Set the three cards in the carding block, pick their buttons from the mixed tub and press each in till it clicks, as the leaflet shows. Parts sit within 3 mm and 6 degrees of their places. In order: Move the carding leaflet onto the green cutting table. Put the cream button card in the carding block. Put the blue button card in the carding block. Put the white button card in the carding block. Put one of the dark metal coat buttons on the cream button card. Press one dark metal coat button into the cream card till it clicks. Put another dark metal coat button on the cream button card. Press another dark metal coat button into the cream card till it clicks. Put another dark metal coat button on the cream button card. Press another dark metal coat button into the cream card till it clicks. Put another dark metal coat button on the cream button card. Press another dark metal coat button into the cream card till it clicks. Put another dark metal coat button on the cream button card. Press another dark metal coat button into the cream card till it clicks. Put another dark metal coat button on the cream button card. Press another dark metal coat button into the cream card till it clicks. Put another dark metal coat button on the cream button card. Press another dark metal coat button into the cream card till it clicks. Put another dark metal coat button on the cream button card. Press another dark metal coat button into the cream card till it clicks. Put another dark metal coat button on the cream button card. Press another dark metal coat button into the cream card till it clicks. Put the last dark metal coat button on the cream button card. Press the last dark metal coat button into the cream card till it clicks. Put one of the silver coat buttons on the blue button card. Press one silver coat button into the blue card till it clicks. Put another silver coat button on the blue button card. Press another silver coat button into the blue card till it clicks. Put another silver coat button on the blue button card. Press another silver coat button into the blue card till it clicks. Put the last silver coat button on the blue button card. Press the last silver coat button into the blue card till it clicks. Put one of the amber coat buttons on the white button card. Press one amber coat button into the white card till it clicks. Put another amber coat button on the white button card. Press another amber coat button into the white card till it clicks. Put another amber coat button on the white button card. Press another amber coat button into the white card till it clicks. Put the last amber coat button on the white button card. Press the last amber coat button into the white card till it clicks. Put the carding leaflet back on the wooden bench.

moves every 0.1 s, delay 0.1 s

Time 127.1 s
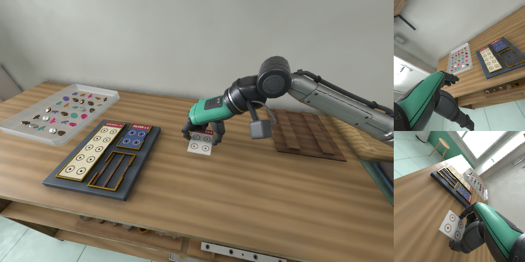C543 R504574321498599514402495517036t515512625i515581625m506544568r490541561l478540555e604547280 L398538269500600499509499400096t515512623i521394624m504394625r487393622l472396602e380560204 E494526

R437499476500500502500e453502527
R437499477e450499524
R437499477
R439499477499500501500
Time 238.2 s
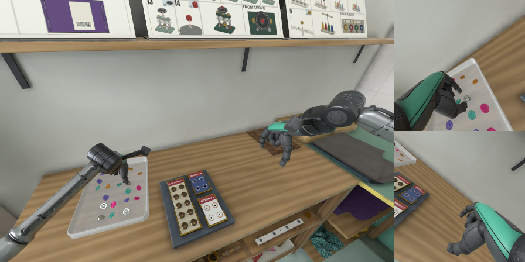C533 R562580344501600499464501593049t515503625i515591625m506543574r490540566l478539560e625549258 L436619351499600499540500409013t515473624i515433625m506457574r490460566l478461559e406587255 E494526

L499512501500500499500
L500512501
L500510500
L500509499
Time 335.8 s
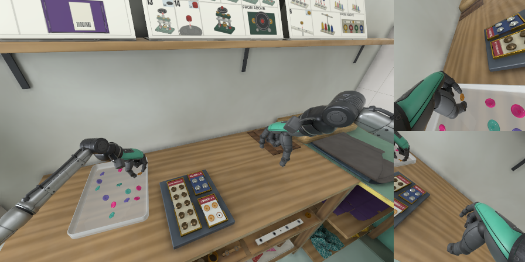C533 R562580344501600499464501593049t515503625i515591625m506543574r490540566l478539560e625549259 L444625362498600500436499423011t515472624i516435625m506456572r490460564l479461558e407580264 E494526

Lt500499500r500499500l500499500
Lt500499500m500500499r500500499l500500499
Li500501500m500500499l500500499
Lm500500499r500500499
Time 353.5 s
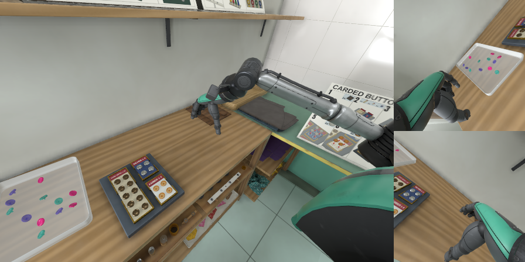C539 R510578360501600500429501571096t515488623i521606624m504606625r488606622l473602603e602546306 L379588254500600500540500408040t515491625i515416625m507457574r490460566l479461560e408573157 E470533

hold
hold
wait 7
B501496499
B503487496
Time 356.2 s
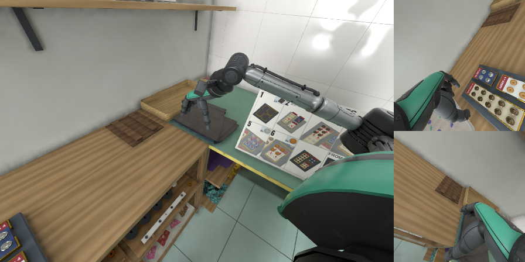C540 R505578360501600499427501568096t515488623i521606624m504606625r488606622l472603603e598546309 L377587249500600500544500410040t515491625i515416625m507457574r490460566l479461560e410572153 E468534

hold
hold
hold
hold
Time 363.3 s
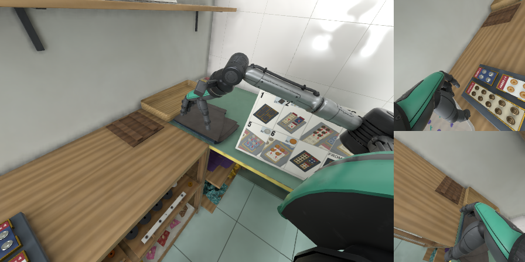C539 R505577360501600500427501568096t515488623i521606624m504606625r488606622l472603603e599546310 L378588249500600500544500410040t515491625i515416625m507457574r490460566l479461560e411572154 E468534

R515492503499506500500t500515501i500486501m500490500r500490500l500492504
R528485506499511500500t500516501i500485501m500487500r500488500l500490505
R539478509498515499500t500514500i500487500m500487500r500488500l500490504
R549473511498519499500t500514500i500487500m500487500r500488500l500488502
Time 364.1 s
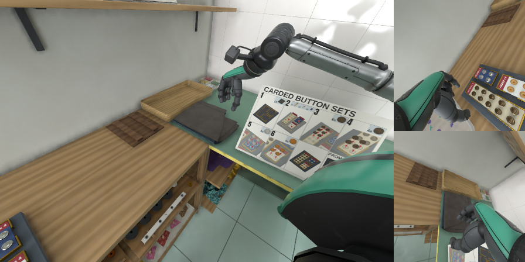C539 R535561367501600495461505592047t515516624i521576625m504580625r488580622l473579609e611529297 L378588249500600500544500410040t515491625i515416625m507457574r490460566l479461560e411573154 E468534

R556470512497523499500m500496500r500496500
R556470512497522498500t500499500m499500500
R556473512497521498500t500503500i500497500m500499500e503494492
R554480511497520499500t499500500i501500500
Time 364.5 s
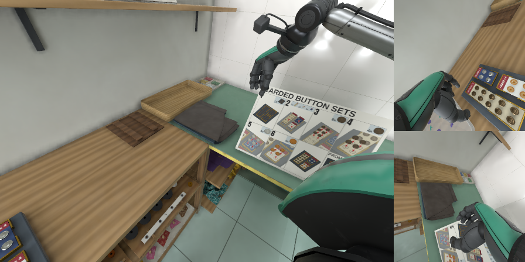C539 R558549371500600491492509599043t515517624i521575625m504575625r488575622l473577609e614521289 L378588249500600500544500410040t515491625i515416625m507457574r490460566l479461560e411573154 E468534

R552488510496519500500t500504500i500498500m500499500
R549498508495516500500t500501500i500501500
R547505507494514501500
R546509506494513501500
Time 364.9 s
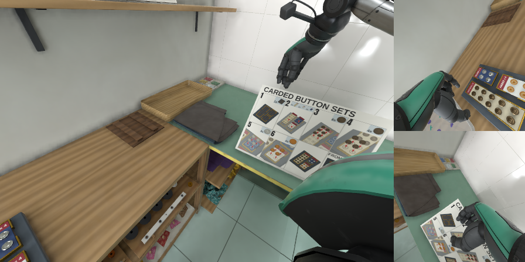C539 R579546375496599485517516597039t515520624i521573625m504574625r488575622l473577609e615519286 L378588249500600500544500410040t515491625i515416625m507457574r490460566l479461560e411573154 E468534

R546510506494514501500
R545510506495514501500
R546510506495513502500
R546510506494513502500
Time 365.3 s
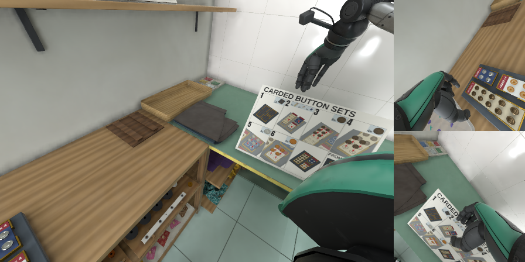C539 R597549377490597478535524591040t515520624i521574625m504574625r488575622l473577609e615518285 L378588249500600500544500410040t515491625i515416625m507457574r490460566l479461560e411573154 E468534

R545511505494513501500
R540511505494512501500
R534512503494510502500
R523514501494507503500
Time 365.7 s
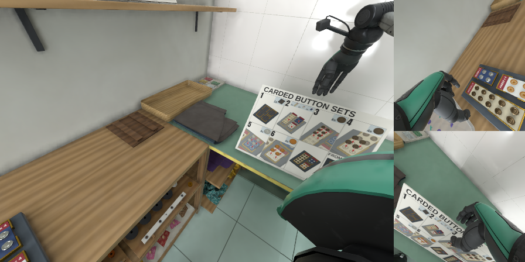C539 R614554379482594472549533581040t515520624i521574625m504574625r488575622l473577609e614520289 L378588249500600500544500410040t515491625i515416625m507457574r490460566l479461560e411573154 E468534

R513516498494504503500
R504518496494502503500
R498518495494501503500
R496517495494500503500
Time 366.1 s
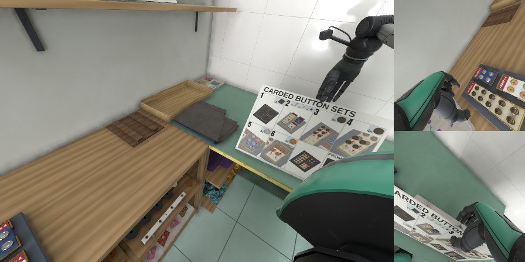C539 R619561378476591465551542575040t515520624i521574625m504574625r488575622l473577609e612523293 L378588249500600500544500410040t515491625i515416625m507457574r490460566l479461560e411573154 E468534

R496516495495500503500
R498512496496500503500
R498507497
R499503499499500501500
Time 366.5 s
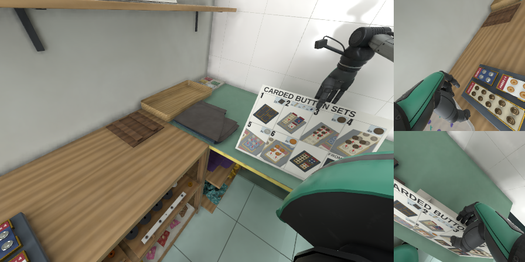C539 R618566376472587459549550571040t515520624i521574625m504574625r488575622l473577609e612525294 L378588249500600500544500410040t515491625i515416625m507457574r490460566l479461560e411573153 E468534

hold
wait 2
Rt500502500i500497500m500498500r500497500l500497500
Rt500504500i500495500m500496500r500495500l500495500
Rt500504500m500496500r500495500l500495500
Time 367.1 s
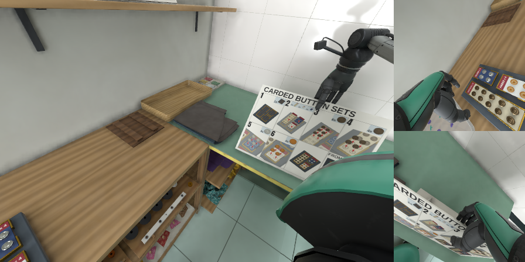C539 R617567376472587459549550571039t515520624i521574625m504574625r488574622l473576609e612525294 L378588249500600500544500410040t515491625i515416625m507457574r490460566l479461560e411573154 E468534

Rt500504500i500495500m500496500r500495500l500495500
Rt500504500i500495500m500496500r500495500l500495500
Rt500504500i500495500m500496500r500495500l500495500
Rt500504500i500495500m500496500r500495500l500495500
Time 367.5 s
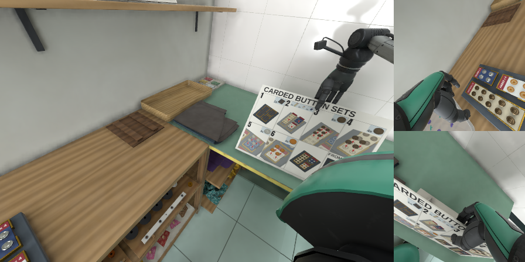C539 R617567376472587459549550571028t515525624i521567625m504569625r488568622l472570609e612525294 L378588249500600500544500410040t515491625i515416625m507457574r490460566l479461560e411573154 E468534

Rt500504500i500495500m500496500r500495500l500495500
Rt500504500i500495500m500496500r500495500l500495500
Rt500504500i500495500m500496500r500495500l500495500
Rt500504500i500495500m500496500r500495500l500495500
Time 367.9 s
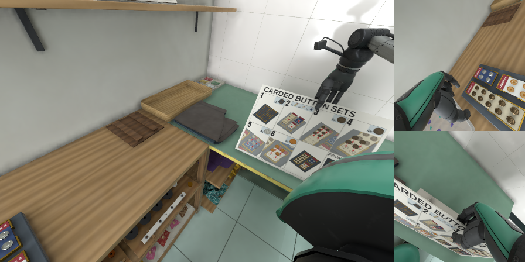C539 R617567376472587459549550571018t515529624i521561625m504564625r488561622l472563609e612525294 L378588249500600500544500410040t515491625i515416625m507457574r490460566l479461560e411573154 E468534

Rt500504500i500495500m500496500r500495500l500495500
Rt499504500i500495500m500496500r500495500l500495500
Rt499505500i500494500m500496500r500495500l500495500
Rt500505500m500495500r500500499l500496500
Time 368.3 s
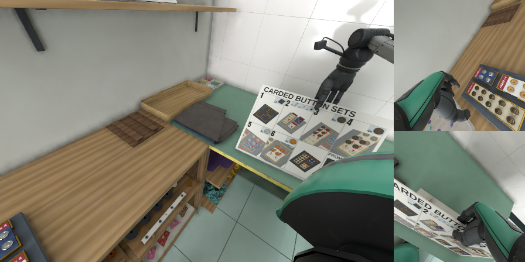C539 R617567376472587459549550571008t515534624i521556626m504559625r488556622l472557609e612525294 L378588249500600500544500410040t515491625i515416625m507457574r490460566l479461560e411573154 E468534

Rt500505500i500498499m500495500r500501499
Rt500501500m500495500
Rt501507498i500494498m500499500l501497500
Rt503524490i499484494m500496497r500498499l501496500
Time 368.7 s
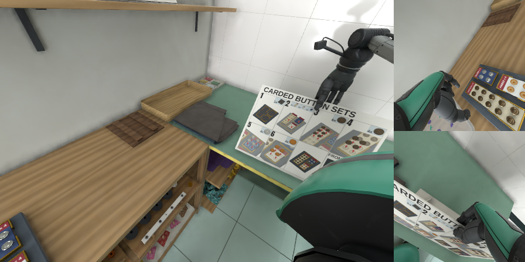C539 R617567376472587459549550571001t515537625i521553626m504554625r488555621l472554609e612525294 L378588249500600500544500410040t515491625i515416625m507457574r490460566l479461560e411573154 E468534

Rt505538479i498477489m501492494r501496499l501495499
Rt506541475i497475487m501490494r501496498l501497499
Rt506541475l501496498
R500498500i497475487r500497499
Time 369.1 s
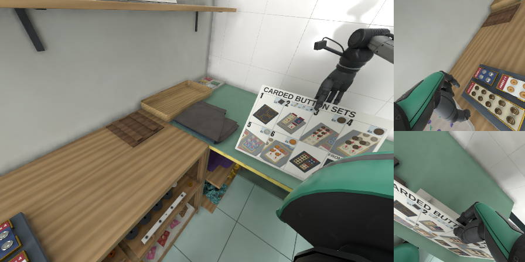C539 R617567376472587458549550571000t515540624i521551626m504552624r488553620l472552610e612525294 L378588249500600500544500410040t515491625i515416625m507457574r490460566l479461560e411573154 E468534

R500495500t506540476r500498499l502496499
R500491500
R500487500499500499500
R498484499
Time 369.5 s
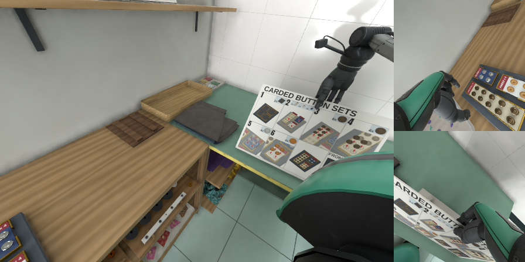C539 R617565376472587459549550571000t515540624i521552626m504552624r488553620l472551610e612525294 L378588249500600500544500410040t515491625i515416625m507457574r490460566l479461560e411573153 E468534

R495482499i497473486
R493480499
R492480498
R492481497
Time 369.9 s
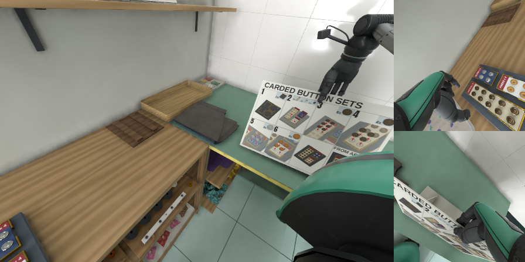C539 R616558376472587458549550571000t515540624i521552626m504552624r488552620l473549609e611527297 L378588249500600500544500410040t515491625i515416625m507457574r490460566l479461560e411573153 E468534

R492483497
R494487498
R496492499
R498496499
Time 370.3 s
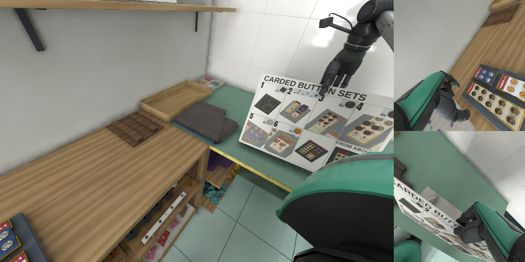C539 R613552375472587458549550571000t515540624i521552626m504552624r488552620l473549609e608532301 L378588249500600500544500410040t515491625i515416625m507457574r490460566l479461560e411573154 E468534

hold
hold
hold
R499499499
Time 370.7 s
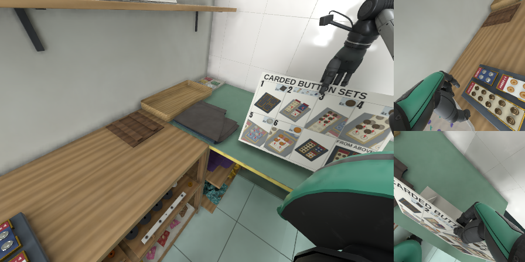C539 R612551375472586458549550571000t515540624i521552626m504552624r488552620l473549609e607533302 L378588249500600500544500410040t515491625i515416625m507457574r490460566l479461560e411573153 E468534

R497499500500499501500
R492499500500498501500
R485498502500495501500i497472485m500492496l500499499e499503503
R476497504500493501500e496505506
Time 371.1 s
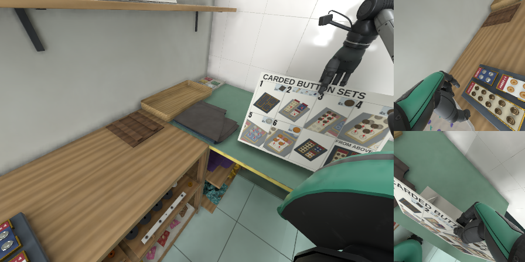C539 R611551375472586458548551572000t515540624i521552626m504552624r488552620l473549609e607533302 L378588249500600500544500410040t515491625i515416625m507457574r490460566l479461560e411573153 E468534

R466497506500490501500e493505509
R456498508500487502500e491504511
R451497509500486502500e488502513
R449497509500485502500r500500501e485503515
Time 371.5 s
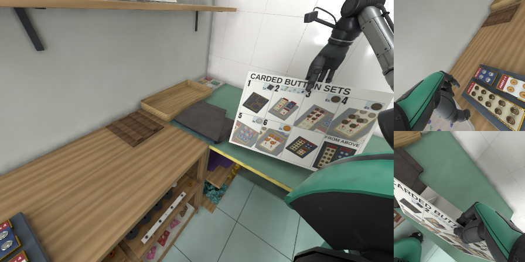C539 R598550377477586455537551578000t515540624i521552626m504552624r488552619l472549609e605535305 L378588249500600500544500410040t515491625i515416625m507457574r490460566l479461560e411572153 E468534

R449496509500485502500e483501516
R449497508500485502500e482501516
R448496506500486502500r500498499l500499500e481500516
R448498504500486502500e481502514
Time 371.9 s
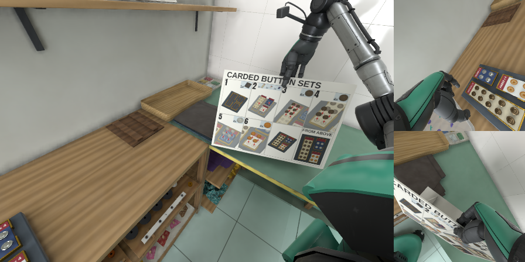C539 R578549381485586451519551584000t515540624i521552626m504552624r488552621l472549609e598535312 L378588249500600500544500410040t515491625i515416625m507457574r490460566l479461560e411572153 E468534

R448497502500487502500e481501513
R448498499500488501500
R447499497500488500500
R447499496500488500500
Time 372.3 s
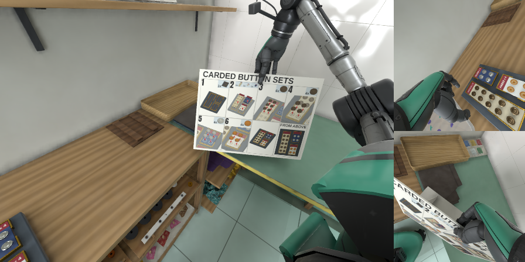C539 R557548382493586450502551586000t515540624i521552626m504552624r488552620l472549609e590535318 L378588249500600500544500410040t515491625i515416625m507457574r490460566l479461560e411572153 E468534

R448499495500488501500e477498513
R449498494500488501500e480492510
R449498492500488501500e480490509
R449499489500489500500e479490509
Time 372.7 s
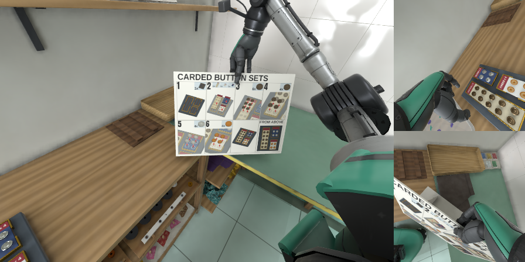C539 R536548380502586449487550585000t515540624i521552626m504552624r488552620l472549609e581535323 L378588249500600500544500410040t515491625i515416625m507457574r490460566l479461560e411572153 E468534

R449499487500489500500e480490507
R450499486499489500500e475494508
R450498485499488501500e473494508
R450499483500488501500e475492506
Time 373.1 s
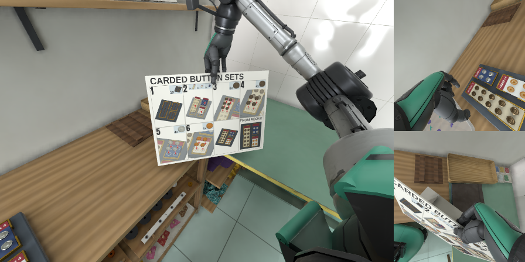C539 R515548375510586451473550582000t515540624i521552626m504552624r488552620l472549609e572531326 L378588249500600500544500410040t515491625i515416625m507457574r490460566l479461560e411572153 E468534

R451499481500488500500e474491505
R452498479500489500500
R454499478500489500500
R454498476500488501500
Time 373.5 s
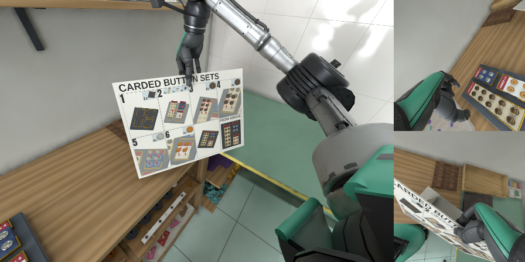C539 R495548368519586453460550576000t515540624i521552626m504552624r488552620l472549609e561528329 L378588249500600500544500410040t515491625i515416625m507457574r490460566l479461560e411572153 E468534

R455499474500488501500
R456499473500489500500i497471484m501493497
R459500474500489500500
R461501474499489500500e473496497
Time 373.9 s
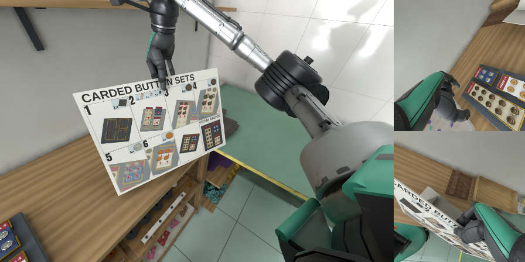C539 R477548358526586457447550569000t515540624i521552626m504552624r488552620l472549609e548528329 L378588249500600500544500410040t515491625i515416625m507457574r490460566l479461560e411572153 E468534

R465503475499490500500
R468504475500491500500
R471505475500491501500
R472506475500491501500
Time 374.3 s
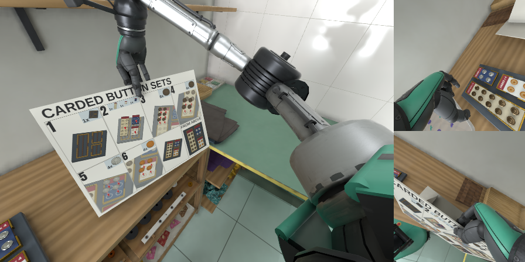C539 R463550348532586461438550560000t515540624i521552626m504552624r488552620l472549609e538527328 L378588249500600500544500410040t515491625i515416625m507457574r490460566l479461560e411572153 E468534

R472506475500491500500
R473506475500492500500
R475505477500492500500
R479504481500493500500
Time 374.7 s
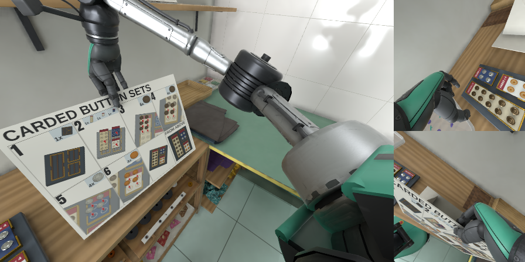C539 R451553337536586465430550552000t515540624i521552626m504552624r488552620l472549609e529528326 L378588249500600500544500410040t515491625i515416625m507457574r490460566l479461560e411572153 E468534

R484502486500495500500
R490501491500497500500
R494501494
hold
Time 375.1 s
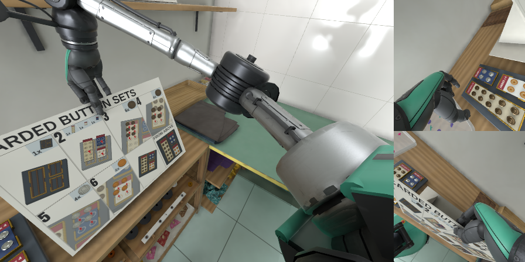C539 R444554331539587469427550546000t515540624i521552626m504552624r488552620l472549609e523529324 L378588249500600500544500410040t515491625i515416625m507457574r490460566l479461560e411572153 E468534

hold
hold
hold
hold
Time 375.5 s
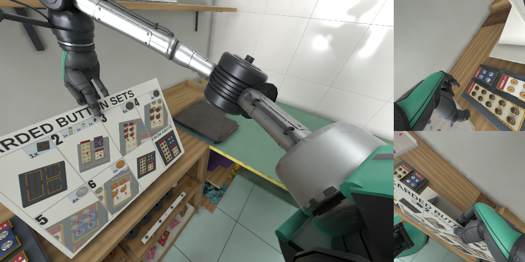C539 R444555331539587469426550546000t515540624i521552626m504552624r488552620l472549609e522529324 L378588249500600500544500410040t515491625i515416625m507457574r490460566l479461560e411572153 E468534

R501498500t505539476
hold
hold
hold
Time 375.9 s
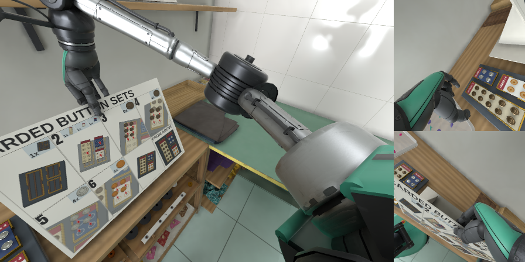C539 R444554331539587469426550546000t515540624i521552626m504552624r488552620l472549609e522529324 L378588249500600500544500410040t515491625i515416625m507457574r490460566l479461560e411572153 E468534

R501502500500499499500
R501505500e502500500
R500510501e503501501
R500512501
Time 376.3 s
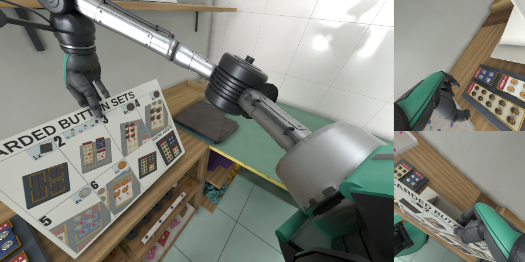C539 R444556331540586469426550545000t515540624i521552626m504552624r488552620l472549609e522529324 L378588249500600500544500410040t515491625i515416625m507457574r490460566l479461560e411573153 E468534

R500515502
R499513502
R498511502
R496507502
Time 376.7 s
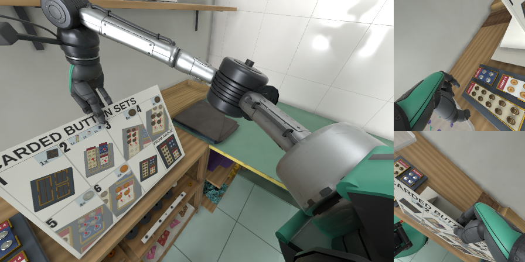C539 R444562332540586469426550545000t515540624i521552626m504552624r488552620l472549609e523531325 L378587249500600500544500410040t515491625i515416625m507457574r490460566l479461560e411572153 E468534

R494505503
R494504504
R494504504
R494504504
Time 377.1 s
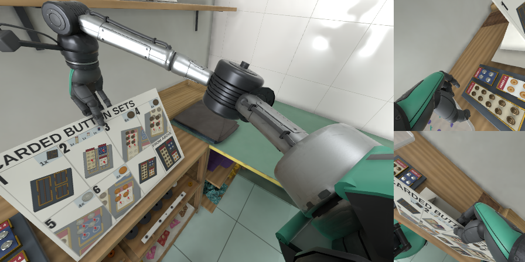C539 R441564333540586469426550545000t515540624i521552626m504552624r488552620l472549609e521532324 L378588249500600500544500410040t515491625i515416625m507457574r490460566l479461560e411572153 E468534

R494503503
R494503503t504539477m501494498l502498499
R495502502
R497502502
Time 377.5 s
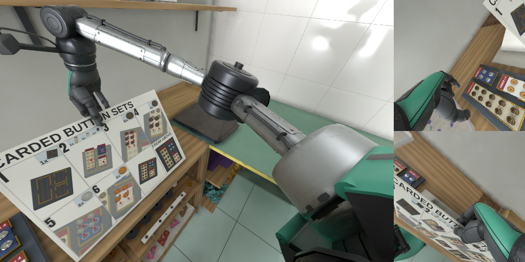C539 R439566334540586469426551545000t515540624i521552626m504552625r488552620l472549609e519532323 L378588249500600500544500410040t515491625i515416625m507457574r490460566l479461560e411572153 E468534

hold
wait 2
R500501500t503530485i498477489m500495497l500498499
Rt500511496i499492497m500498499r500499500l500499500
Rt500499500i500501500m500501500r500501500l500501500
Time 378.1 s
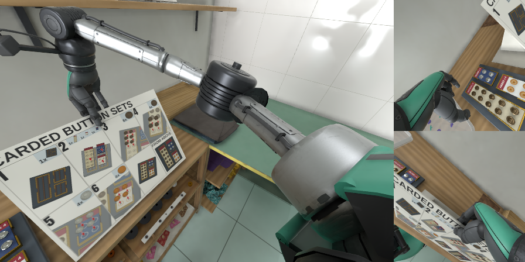C539 R438566335540586469426550545000t515540624i521552626m505552625r488552620l472549609e518532322 L378588249500600500544500410040t515491625i515416625m507457574r490460566l479461560e411572154 E468534

Rt500499500i500502500m500502500r500502500
Rt500499499i500502500m500503500r500503500l500502500
Rt500500499i500503500m500503500r500503500l500503500
Rt500497499i500507500m500506500r500506501l500508500
